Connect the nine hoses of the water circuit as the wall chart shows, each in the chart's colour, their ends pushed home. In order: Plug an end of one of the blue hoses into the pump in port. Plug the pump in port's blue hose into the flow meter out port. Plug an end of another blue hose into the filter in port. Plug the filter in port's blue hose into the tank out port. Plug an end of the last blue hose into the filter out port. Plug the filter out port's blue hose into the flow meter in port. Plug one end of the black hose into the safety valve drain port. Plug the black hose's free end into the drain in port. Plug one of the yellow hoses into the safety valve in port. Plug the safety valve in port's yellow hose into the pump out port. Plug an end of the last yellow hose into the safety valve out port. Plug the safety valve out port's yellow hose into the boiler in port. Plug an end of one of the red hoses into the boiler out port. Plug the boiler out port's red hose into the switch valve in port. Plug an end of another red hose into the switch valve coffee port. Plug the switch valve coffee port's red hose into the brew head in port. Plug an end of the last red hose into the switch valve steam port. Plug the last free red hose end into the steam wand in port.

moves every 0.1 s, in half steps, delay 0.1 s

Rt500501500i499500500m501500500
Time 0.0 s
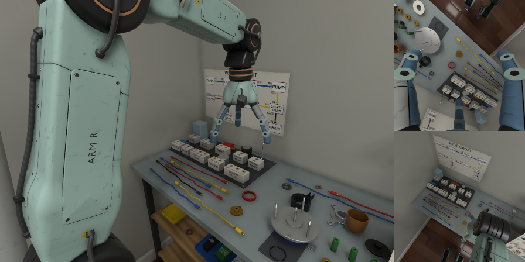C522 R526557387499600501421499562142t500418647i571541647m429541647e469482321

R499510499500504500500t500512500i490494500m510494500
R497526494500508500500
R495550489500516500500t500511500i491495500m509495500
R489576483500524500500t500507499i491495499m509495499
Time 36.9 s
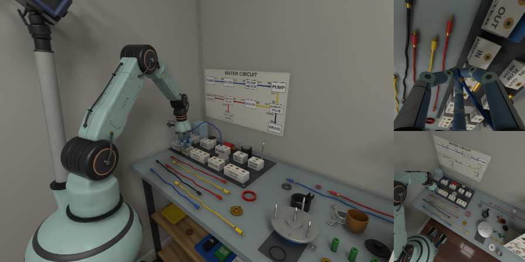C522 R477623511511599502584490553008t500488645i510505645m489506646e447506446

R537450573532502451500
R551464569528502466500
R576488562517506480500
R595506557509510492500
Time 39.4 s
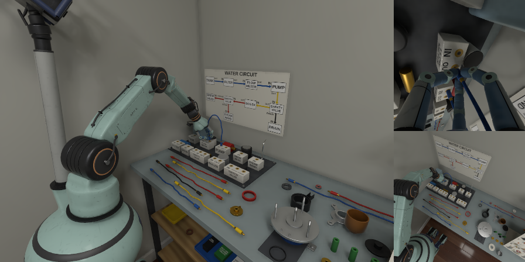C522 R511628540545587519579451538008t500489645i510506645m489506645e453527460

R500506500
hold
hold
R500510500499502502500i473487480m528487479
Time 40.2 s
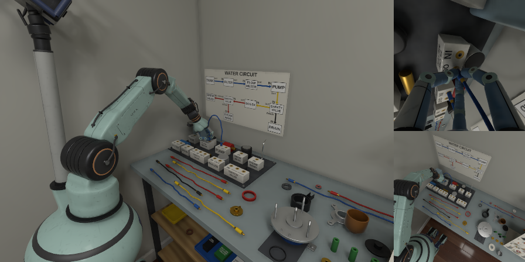C522 R511630540545588518579452537008t500489645i510506645m490507645e453528461

hold
hold
R501508498
R501500498t500512493i479489486m522489486
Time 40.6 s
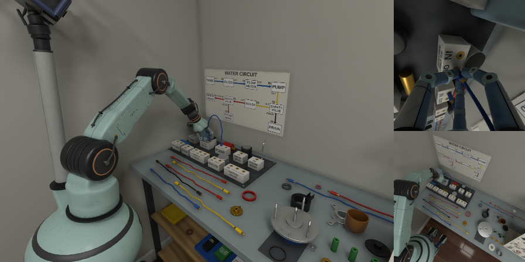C522 R511630540545587518579451537008t500490644i510507645m490508645e453528461

Rt500504498i492496496m508496496
Rt500499500i501501500m499501500
Rt500498500i502502500m498502500
Ri502502500m498502500
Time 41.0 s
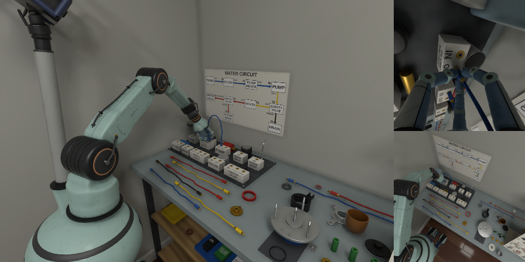C522 R511630540545588518579452537010t500489645i511507646m488507646e453528461

hold
Rt500499500
hold
R502498501
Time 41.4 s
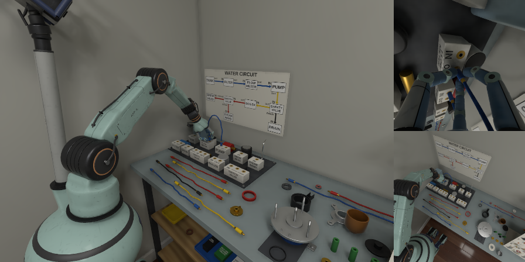C522 R511630539544588518580452537015t500487645i513509646m487509646e453528461

R506492499498500506500
R506486499495500514500t500500499
R504478501492500517500
R503472502492500517500
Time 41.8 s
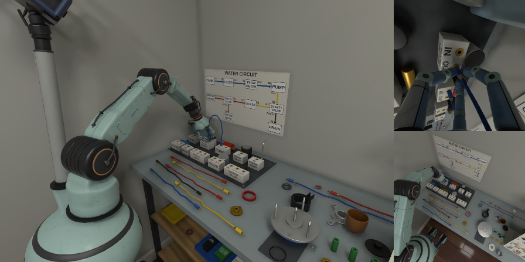C522 R511628539539591516582458538016t500485645i513509646m486509646e454528460

R502480501
R501494498499500504500
Rt500498501i501500500m499500500
R500500500500500500500t500497502i502500500m498500500
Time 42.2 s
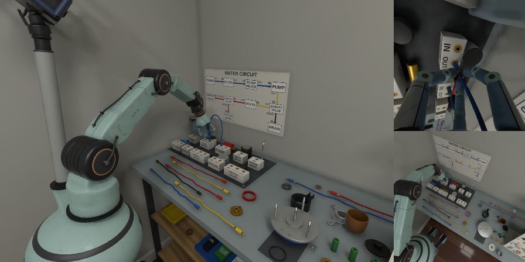C522 R511624539533594513585465539015t500486644i513509646m486509646e455529460

Rt500496502
R496502502m498500501
R494502505t500503501i497498501m503498501
R495502504
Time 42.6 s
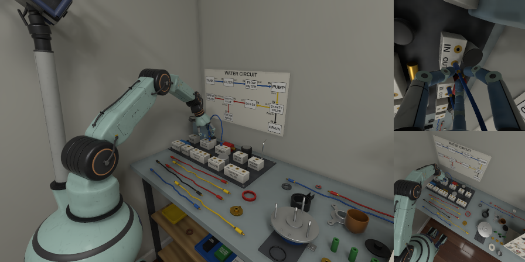C522 R511625540533593513585465539020t500482646i515509646m484509646e455529460

Rt500504500m504497500
Rt500505500i495497500m505497500
Rt500505500i495497500m505497500
Rt500505500i495497500m505497500
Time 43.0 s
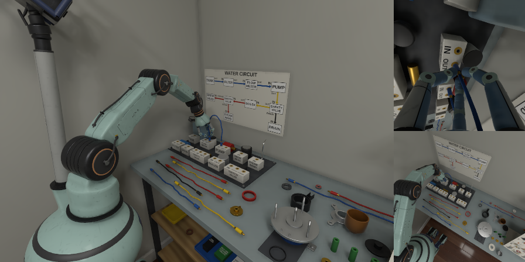C522 R511625540533593513585464539009t500488647i511507647m489506647e455529460

Rt500505500i495496500m505497500
Rt500506500i494496499m506496499
Rt500501500i493496499m502499499
Rt500504498i495497497m505497497
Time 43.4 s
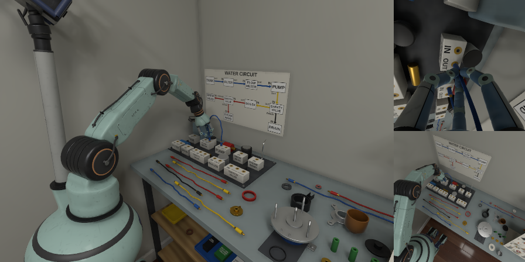C522 R510624540533593514585464539004t500491648i509505649m491505649e455529460

Rt500510495i488493493m513493493
hold
hold
R501508498
R502512497
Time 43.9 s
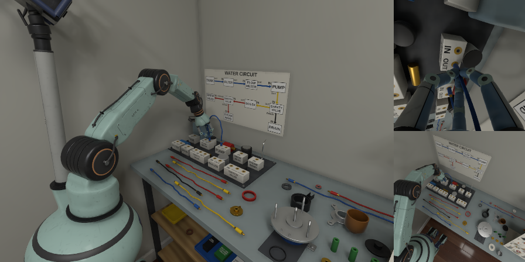C522 R510624540533593514585464539004t500491648i508505649m490505649e455529460

R502518497
R504526498
R503534500i487491493
R503538500t500509496i486490492m515490492
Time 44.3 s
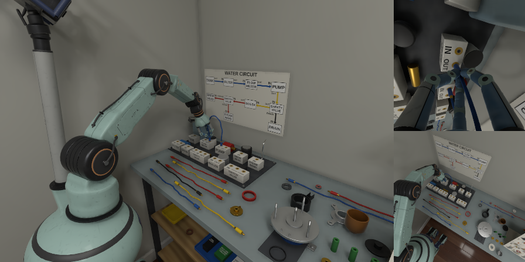C522 R510625540533593514585464539004t500493647i508507649m490507649e455529460

Rt500509496i485489491m516489491
R504530501t500510495i484488490m517488490
Ri483487489m518488489
Rt500511494i482487488m519487488
Rt500512494i481486487m520486487
R504534501t500512493i480485486m521486486
R506540502t500513493i479485486m523485486
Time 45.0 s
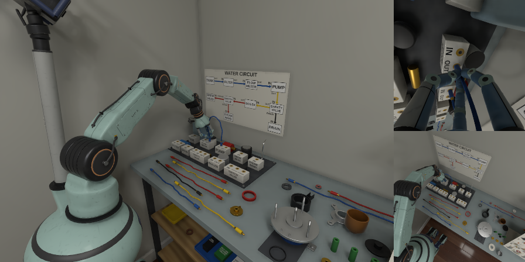C522 R510626539534593514585464539003t500495646i508508649m490508649e455530461

Rt500514493i478484485m524484485
R506536502t500514493i477483484m525483484
R506518502t500515492i476482483m526483483
R506500502i476482482
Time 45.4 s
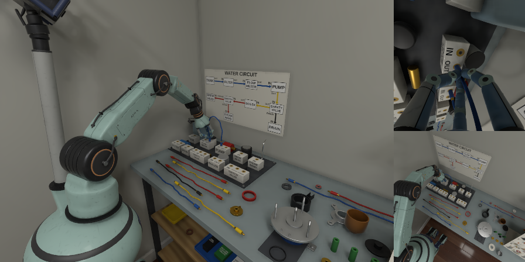C522 R510627539534593514584463539003t500495646i508508649m490508649e455530461

R504498501t500508494i484487487m518487487
Rt500495499i498498495m504496495
Rt500487500i509505498m494502497
Rt500485501i511506499m492503498
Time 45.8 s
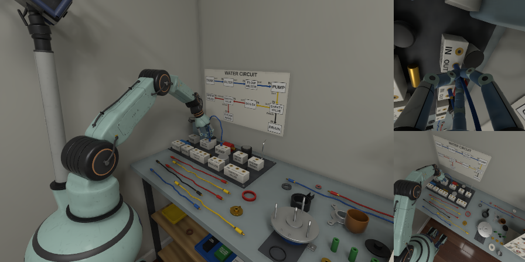C522 R511626540533593513585464539003t500493645i508504647m490507647e455529460

Ri511507500m491504499
Rt500495501i506504501m495503501
Ri501501500
R498500499t500501500m501500500
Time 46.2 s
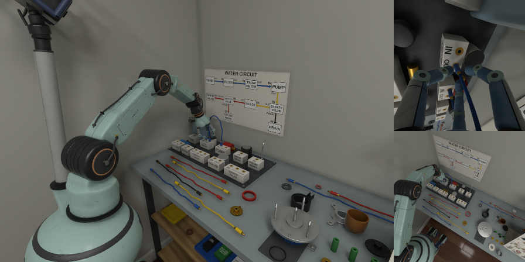C522 R511626540533593513585464539026t500479647i518510646m482510646e455529460

R479494491i499499500m501499500
R456486482
R445486473
R443494469
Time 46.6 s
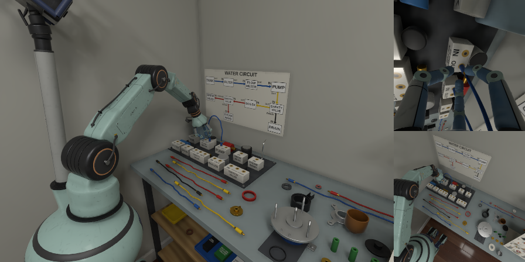C522 R505624537533593514585464539024t500480647i517510646m483510646e453525459

R443496469
R448496473
R468498483
R489500494
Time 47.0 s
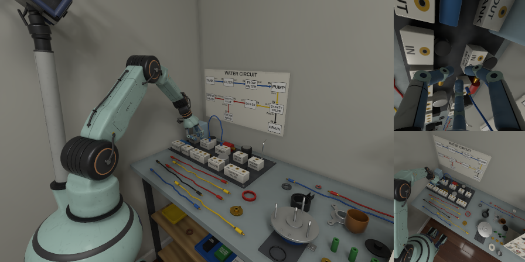C522 R493623531533593514585464539024t500480647i517510646m483510646e447516455

hold
hold
hold
R486488495499490502500
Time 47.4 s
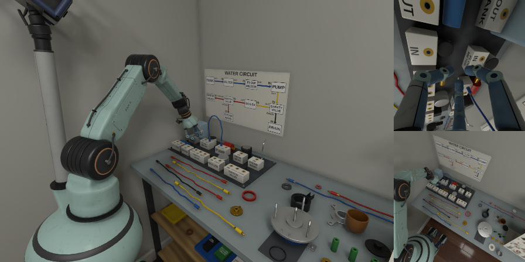C522 R493623531533593513585464539024t500480647i517510646m483510646e447515454

R472474487496478502500
R459458469493462502500
R454450448490450503500
R471462423488450503500
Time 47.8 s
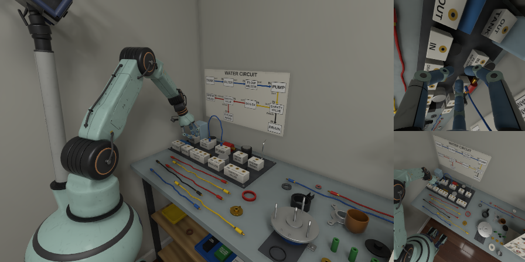C522 R486616526529594517575467557024t500480647i517510646m483510646e444508450

R493478400483452502500
R510492384482454504500
R515502378482458504500m501500500
R512510378484462505500t500505498i494497497m506497497
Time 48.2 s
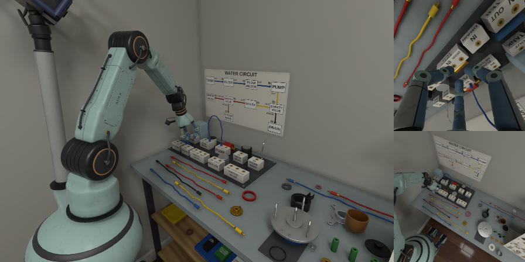C522 R484612504521596516550476583024t500480647i517510646m483510646e443496435

R508516380484462505500t500501500i499500500m501500500
R503520384485464506500t500506497i492496496m508495496
R499524389485466506500t500511495i487492493m513492493
R498526390487468508500t500498501i502501501m498501501
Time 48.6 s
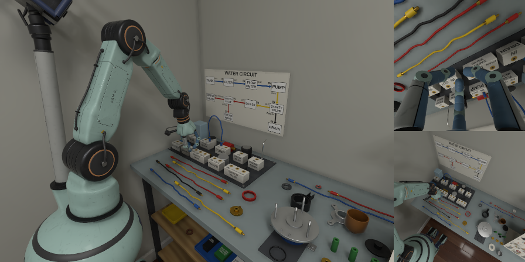C522 R485615479514598511526486596014t500484645i513507644m488507644e443490423

R497526388487470508500t500500501i499500500m501500500
R498524390490472507500t500492504i508505505m491506505
R498524390490472507500i505503503
R498524390490474507500t500497501
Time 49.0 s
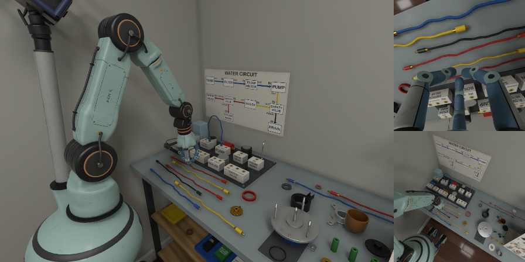C522 R485621454507600505504494600014t500484646i512507645m488507645e444487416

R497524392492478507500
R497524392494482505500
R498522403494484505500
R498516426496488505500
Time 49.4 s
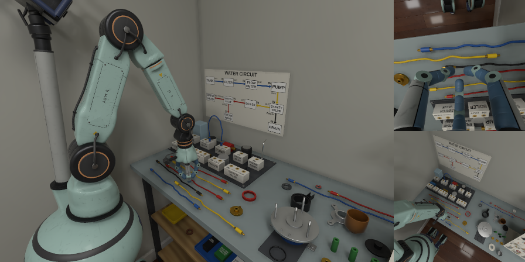C522 R484626431502600502489499599020t500482646i516509647m484509647e446486410

R501510453498492503500
R500506477
hold
R500500500
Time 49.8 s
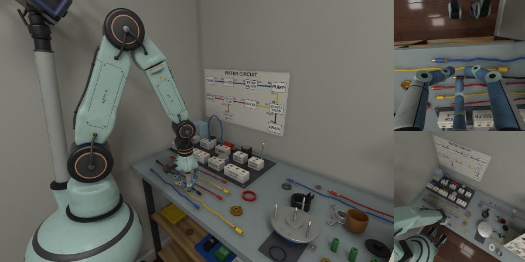C522 R484628422500600501484499599021t500482646i516509647m484509647e448487407

hold
R500502500
R500514497
R498530493500498500500
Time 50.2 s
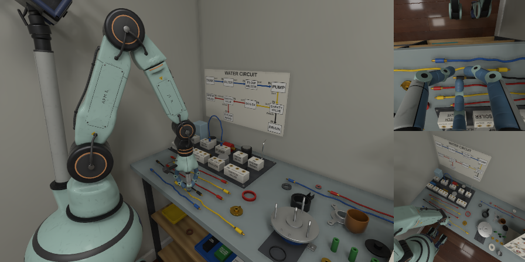C522 R484629422500600500484500599021t500482646i516509647m484509647e449487407

R497546490498496499500
R498552489498494499500
R498548493
R500538497
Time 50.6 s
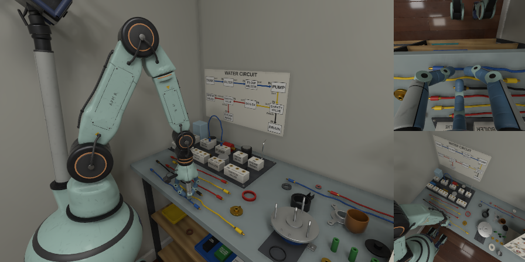C522 R483638420500600499481501598021t500482646i516509647m484509647e457491411

R500530500
R500520500
R500510500
hold
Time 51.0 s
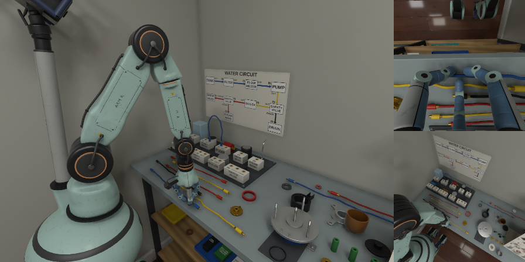C522 R483644420500600499481501598020t500482646i516509646m484509646e463496414

hold
Rt500504500i497498500m503498500
hold
Rt500504500i496498500m504498500
Rt500504500i497498500m503498500
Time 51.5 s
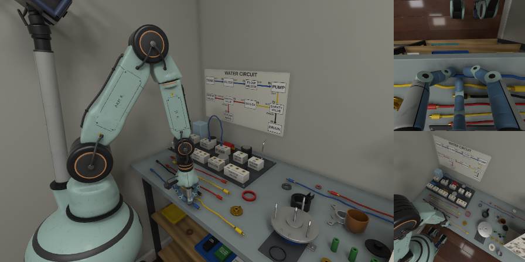C522 R483644419500600500481500598016t500485646i514508646m486508646e463496414

Rt500504501i497498501m503498501
Ri497498501m503498501
Rt500504500i497498500m503497500
Rt500506500i495497500m505496500
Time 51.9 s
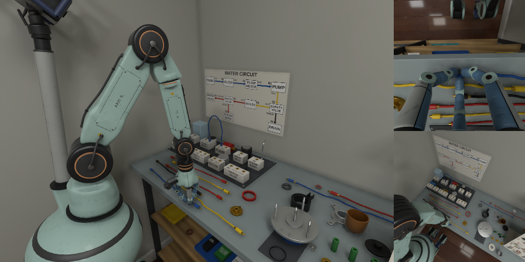C522 R483643419501600499481501598010t500488647i511506647m489507647e463496414

Rt500507499
Rt500507499i494497499m506496499
Rt500502499i493496499m505497499
Rt500511495i487493493m513492493
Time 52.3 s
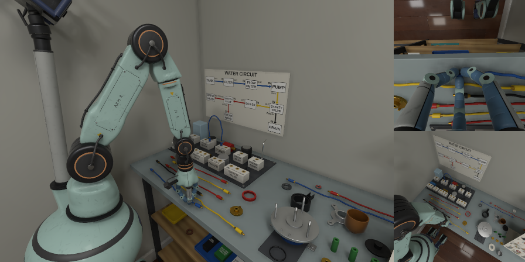C522 R483643419501600500481501598006t500490648i510505648m489506648e463495414

Rt500519489i478488485m523487485
Rt500526484i471484476m530483476
R498506499
R502494501t500523485i475488480
